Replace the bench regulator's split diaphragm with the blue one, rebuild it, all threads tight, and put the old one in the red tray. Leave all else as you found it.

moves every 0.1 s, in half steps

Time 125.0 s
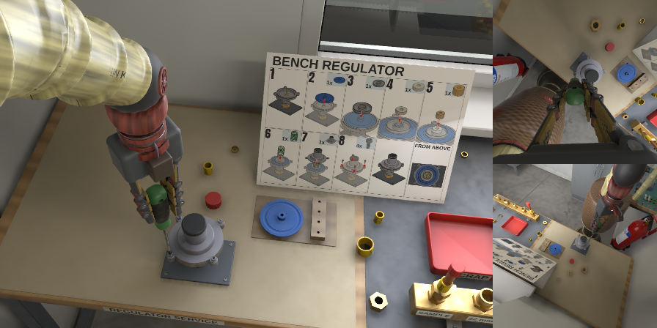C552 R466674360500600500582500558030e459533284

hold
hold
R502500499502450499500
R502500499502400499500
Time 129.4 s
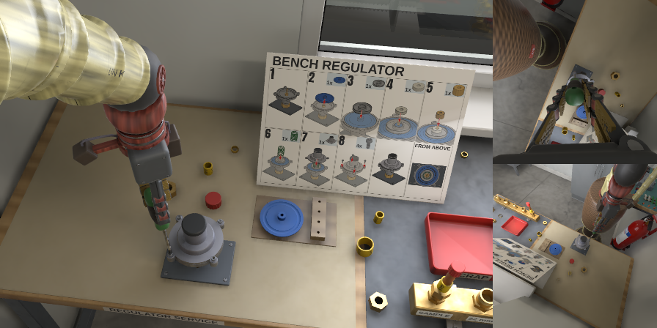C552 R466673360500600500475500597030e459533283

R501502498501626502500
R501502498501626502500
R501502498500626500500
R501502498500618500500
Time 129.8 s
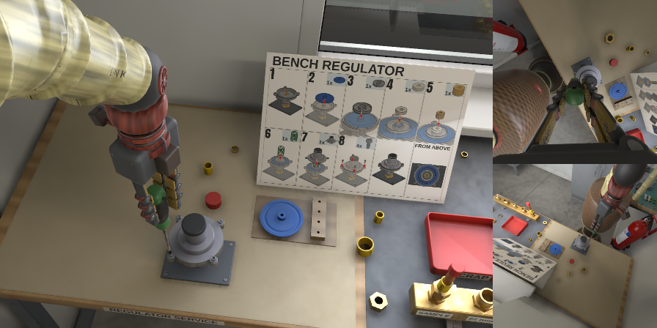C552 R466674360500600500559500580030e459533284

R501502498502576499500
R501500498502530499500
hold
hold
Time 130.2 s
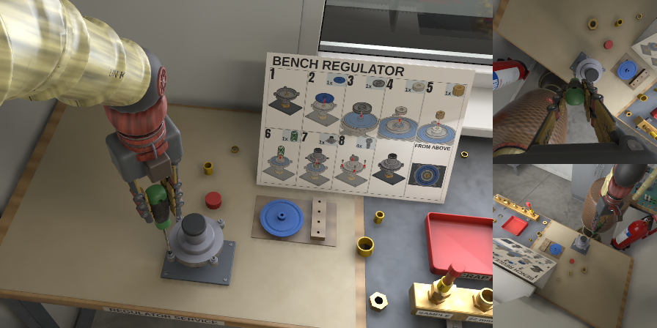C552 R466674360500600500583500556030e459533284

R502500499502450499500
R502500499502400499500
R504500499502374499500
R504500499502372499500
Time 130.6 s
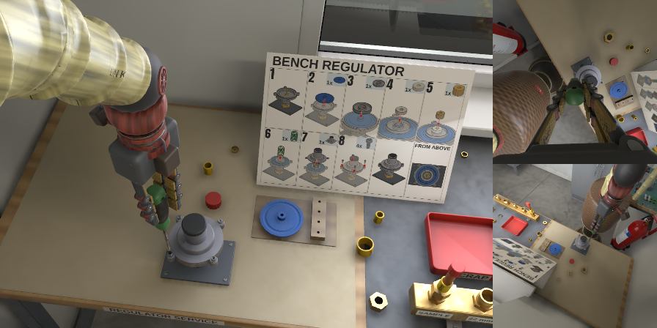C552 R466674360500600500542500591030e459533284

R501500498501372498500
R501500498501370498500
R502500499501370498500
R504500499502372499500
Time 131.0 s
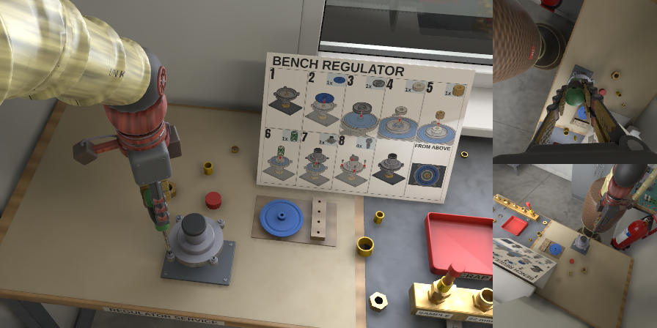C552 R466674360500600500456500590030e459533284

R504500499502372499500
R502500499502372499500
R502500499501370498500
R500500500501370498500
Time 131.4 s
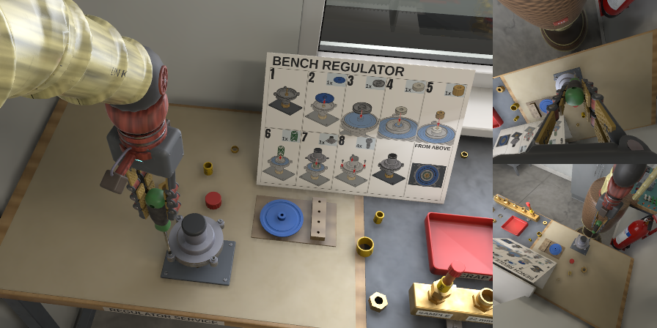C552 R466674360500600500402500522030e459533284

R501500498501372498500
R501500498502372499500
R501500498502372499500
R501500498502370499500
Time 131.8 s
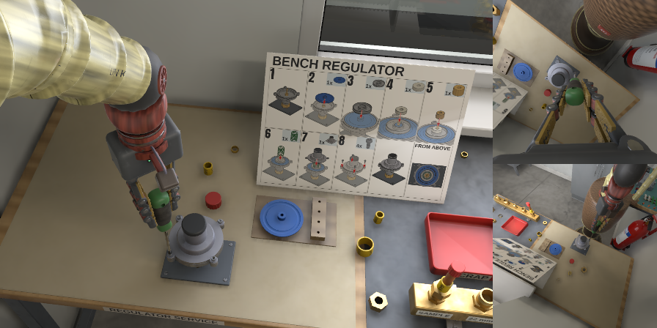C552 R466674360500600500421500438030e459533284

R501500498502370499500
R501500498502372499500
R501500498501372498500
R501500498501372498500
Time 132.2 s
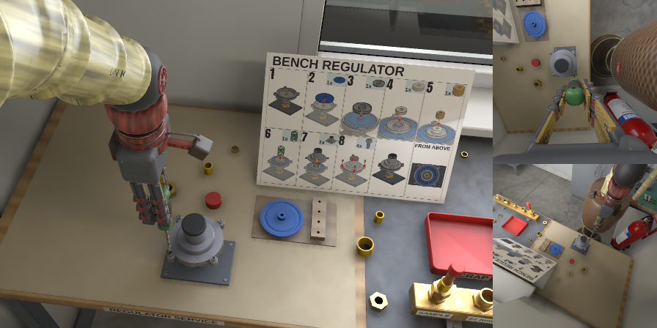C552 R466674360500600500499500400030e459533284

R501500498502372499500
R501500498502380499500
R501496498502420499500
R501492498502474499500
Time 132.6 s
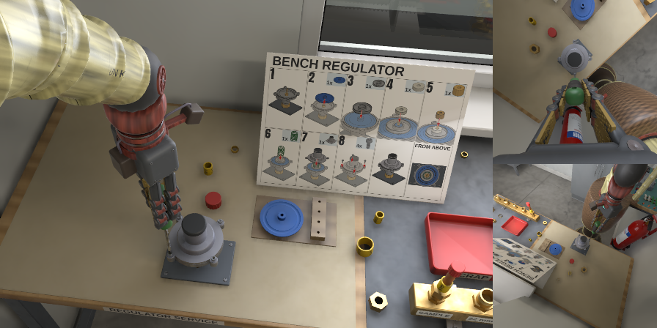C552 R466674360500600500568500427030e459533284

R501492498502540499500
R502492499502592501500
R501496498501620502500
R502498499499626502500
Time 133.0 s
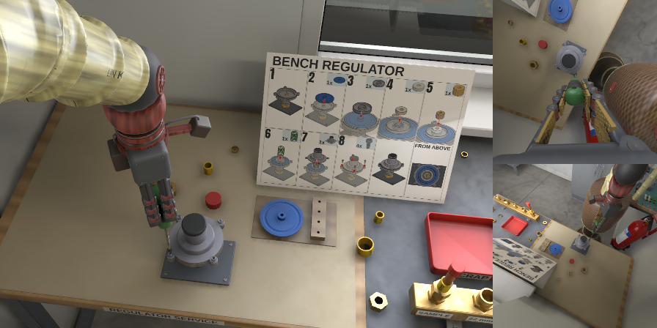C552 R466673360500600501523501403030e459533283

R502498499498626501500
R502496499500626500500
R501496498500626500500
R501496498501626502500
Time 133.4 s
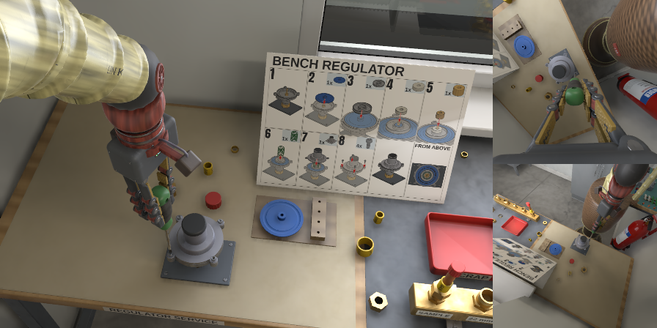C552 R466673360501600500439500421030e459533283

R503498497501626502500
R504498499501626502500
R503498497501626502500
R501496498501626502500
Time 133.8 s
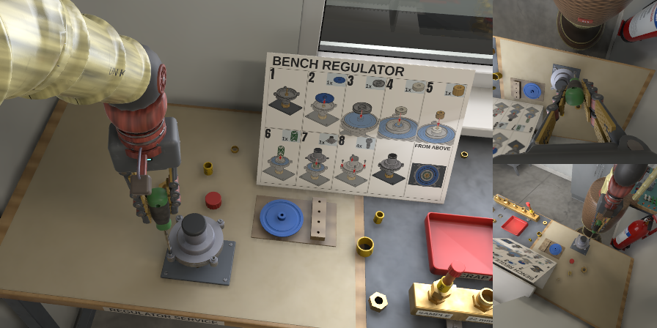C552 R466673360500600500400500498030e459533283

R501496498500626500500
R501496498500624500500
R501498498501624502500
R501498498501626502500
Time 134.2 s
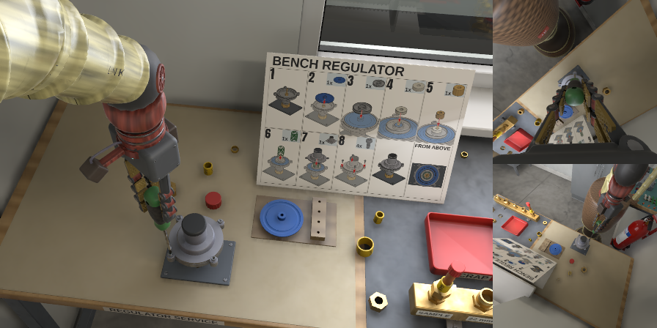C552 R466673360500600500435500576030e459533283

R503500497501626502500
R503500497501626502500
R501502498501626502500
R501502498500626500500
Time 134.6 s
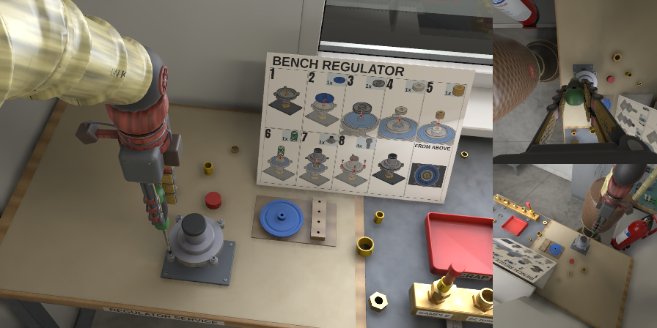C552 R466673360500600500519500598030e459533284

R501502498500626500500
R501502498502618499500
R501502498502576499500
R501502498502530499500
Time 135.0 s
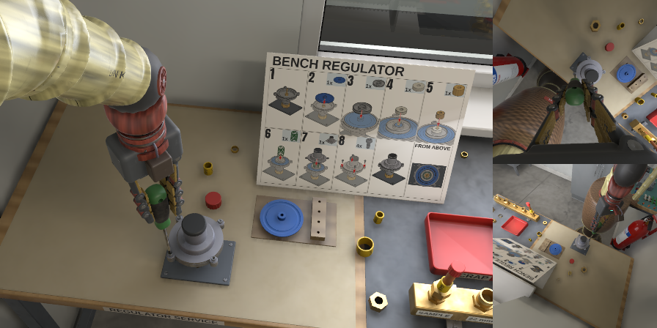C552 R466674360500600500581500558030e459533284

hold
hold
R501500498502450499500
R503500497502400499500
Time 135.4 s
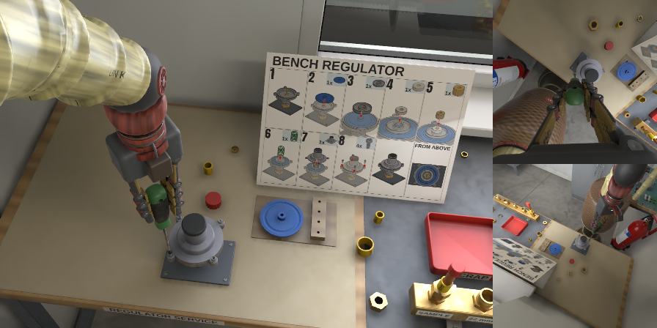C552 R466674360500600500576500565030e459533284

R504500499501374498500
R502500499501372498500
R502500499501372498500
R504500499501372498500
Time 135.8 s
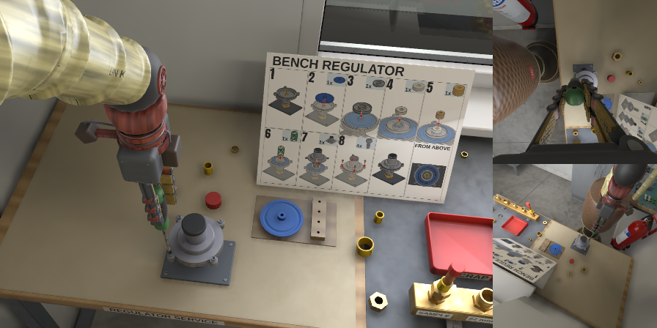C552 R466674360500600500499500600030e459533284

R504500499502372499500
R504500499502370499500
R502500499501370498500
R502500499503372497500
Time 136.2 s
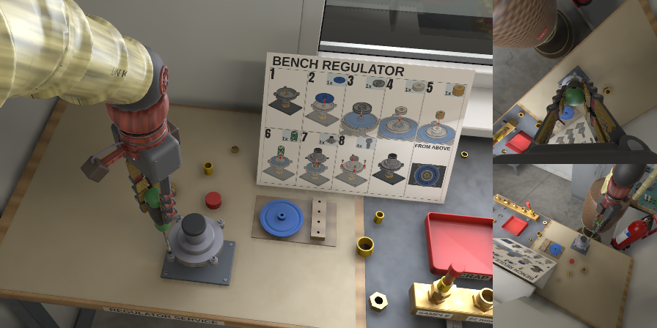C552 R466674360500600499421500562030e459533284

R501500498503372497500
R502500499502372499500
R502500499501370498500
R502500499501370498500
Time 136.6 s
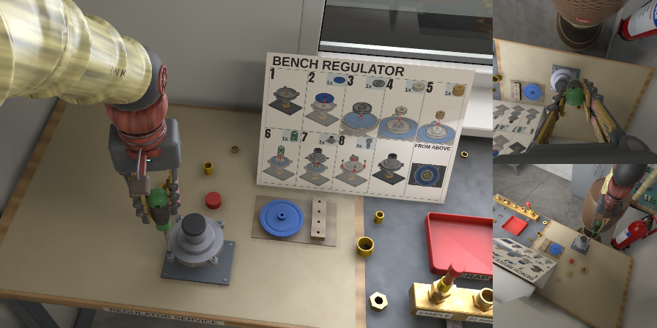C552 R466674360500600500402500478030e459533284

R501500498502372499500
R501500498502372499500
R501500498502372499500
R501500498502372499500
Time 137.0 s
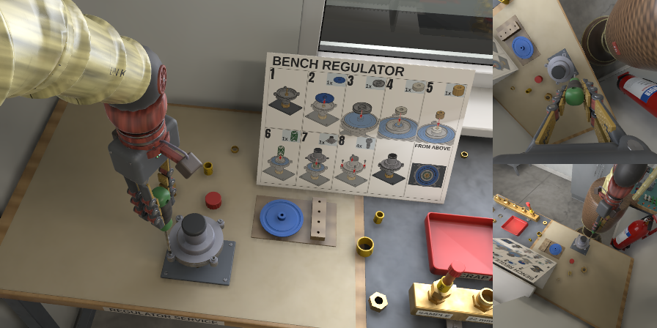C552 R466674360500600500456500410030e459533284

R501500498502372499500
R501500498502370499500
R501500498502370499500
R501500498502380499500
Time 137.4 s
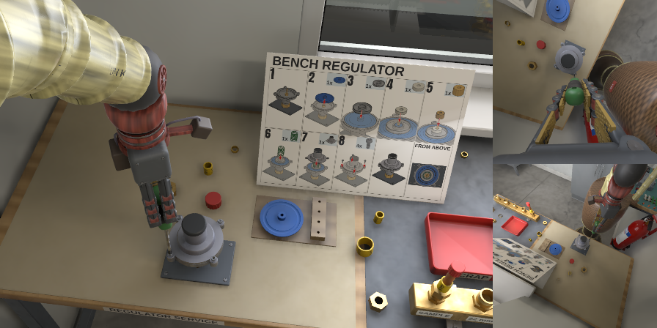C552 R466674360500600500543500409030e459533284

R501500498502422499500
R501500498502466499500
hold
hold
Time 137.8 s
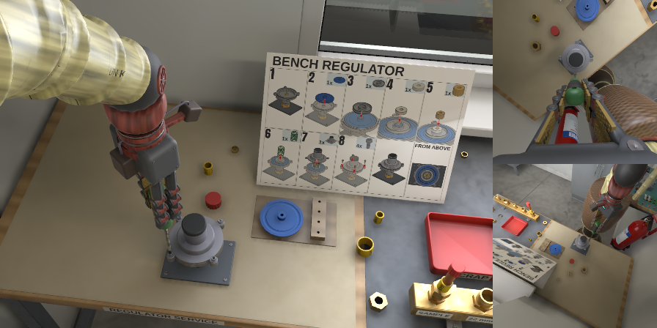C552 R466674360500600500571500429030e459533284

R501490498
R501480498
R501478498
R501486496500508500500
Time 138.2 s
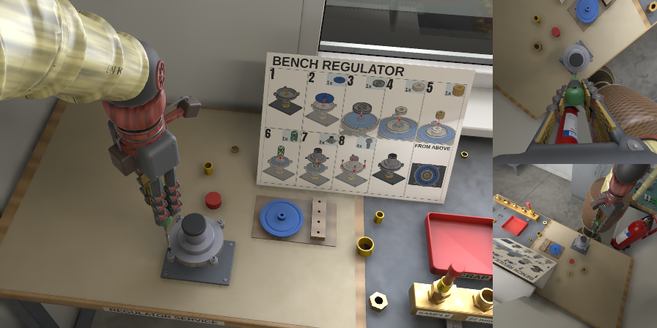C552 R466671360500600500571500429030e459533282

R502494499500546500500
R503498503500586500500
R502498508501610502500
R498498509501614502500
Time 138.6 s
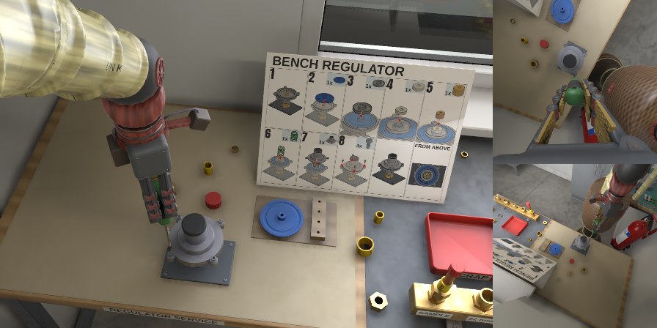C552 R466671361500600500528500404030e459533282

R497496511501616502500
R498496513500616500500
R498496515501616502500
R499496517501614502500
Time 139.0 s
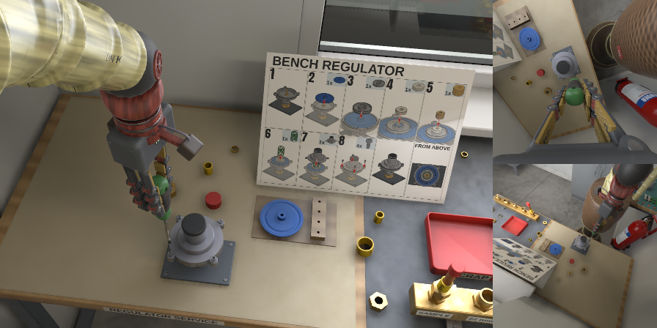C552 R465671364501600500449501414030e459533285

R499496519501614502500
R500496521501616502500
R502498520501616502500
R502498520501616502500
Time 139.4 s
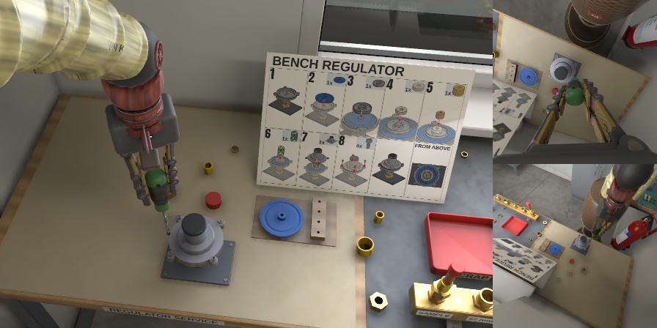C552 R465671369500600500402500479030e459534289

R504496520501614502500
R506496519501614502500
R510496520501616502500
R512498519500616500500
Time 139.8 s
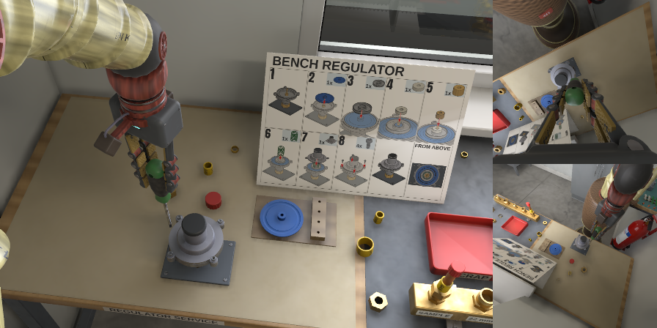C552 R466671373500600500418500557030e459535293

R513498515500616500500
R512498513501616502500
R512496511501614502500
R511496509501614502500
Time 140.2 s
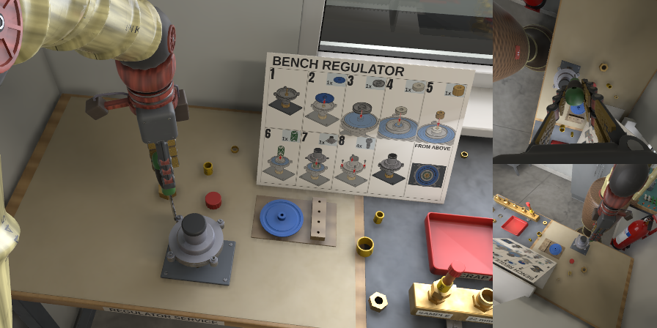C552 R468671377500600500485500599030e460535296

R510498505500616500500
R509498503500616500500
R507498502500614500500
R504496501501608502500
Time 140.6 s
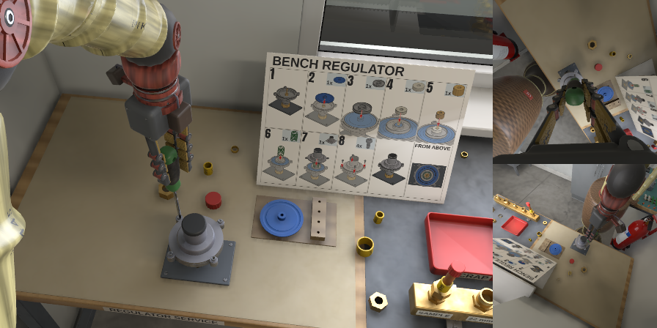C552 R469671378500600500562500579030e461536297

R502498499500570500500
R501496498500528500500
hold
R501496498
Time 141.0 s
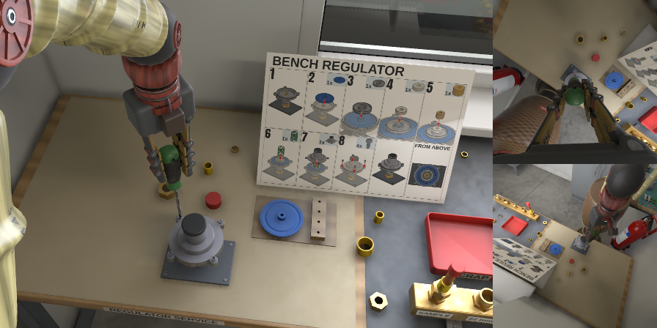C552 R469671379500600500583500556030e461536297

hold
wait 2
R501496498500502500500
hold
R502498499
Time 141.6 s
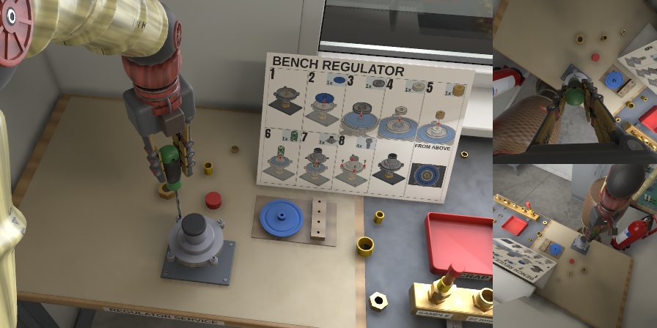C552 R470671379500600500583500555030e461536298

R497502505
R495508510
R494508508
R499504502
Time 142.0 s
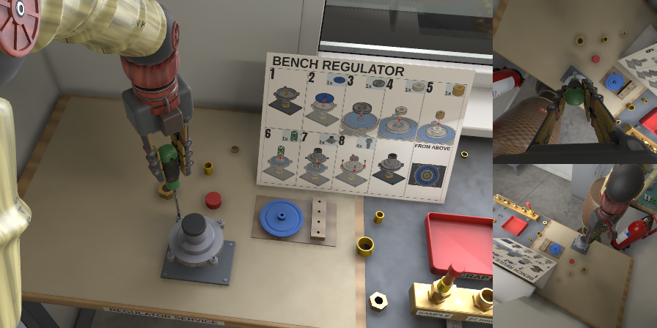C552 R468673380500600500583500555030e461537300

R501502498
R501504498
R501504498
hold
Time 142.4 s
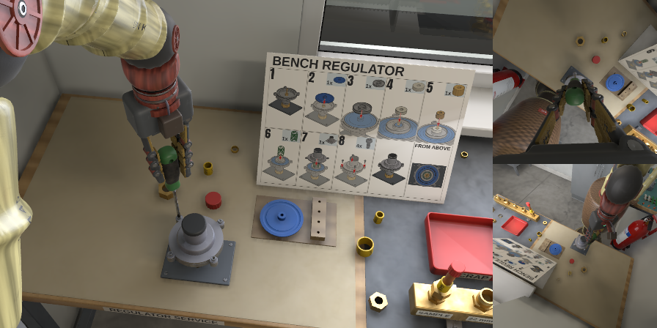C552 R468674380500600500583500555030e461537301

hold
R501500498500450500500
R503502497500400500500
R504502499502376499500
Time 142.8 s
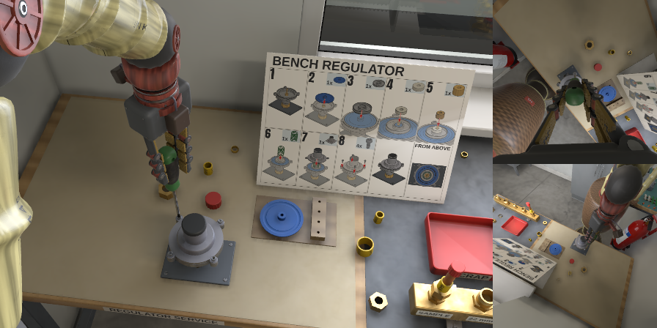C552 R469674380500600500552500585030e461537301

R502502499502374499500
R502502499501374498500
R502502499501372498500
R502500499502374499500
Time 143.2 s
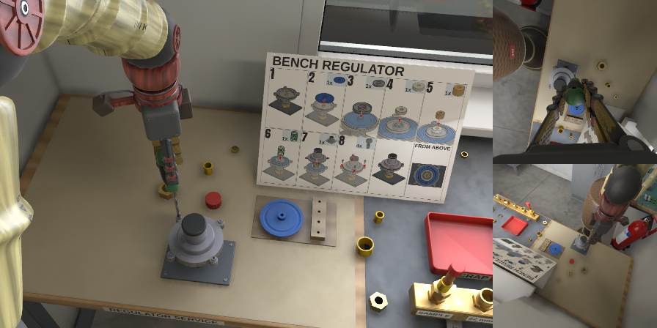C552 R468674381500600500466500594030e461537301

R501500498502374499500
R501500498502374499500
R501500498501372498500
R502500499501372498500
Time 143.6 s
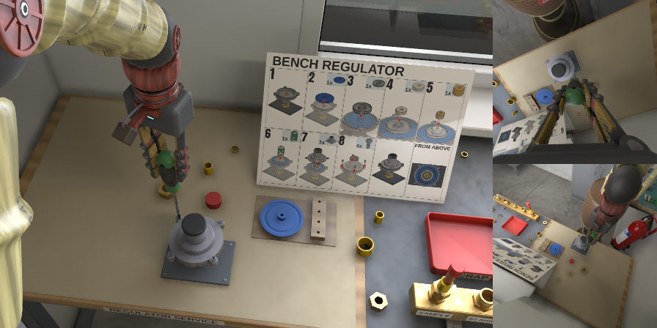C552 R468674381500600500406500533030e461537301

R502500499501374498500
R502500499502374499500
R501500498502374499500
R501500498502374499500
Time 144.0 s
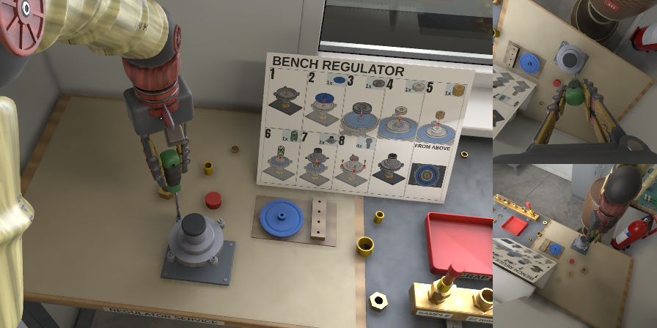C552 R468674381500600500415500448030e461537301

R499500498501374498500
R499500498501372498500
R501500498502372499500
R501500498502374499500
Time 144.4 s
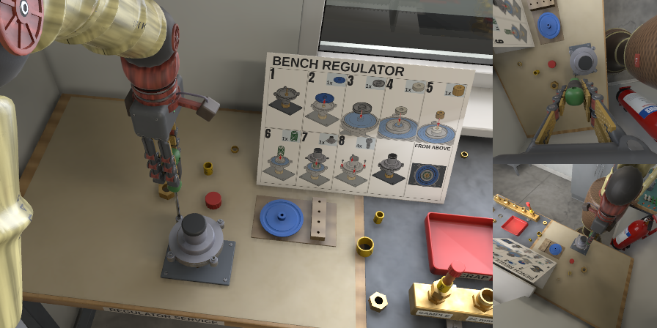C552 R468674381500600499488499401030e461537301

R501500496502374499500
R501500496502372499500
R501498498502380499500
R501496498502424499500
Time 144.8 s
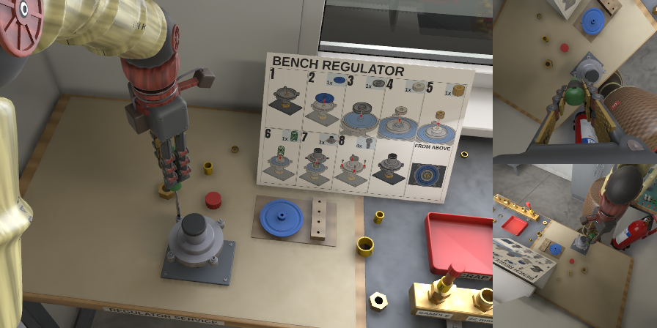C552 R468674381500600500566500425030e461537301

R501492498502478499500
R501490498502544499500
R501492498501594502500
R501496498501620502500
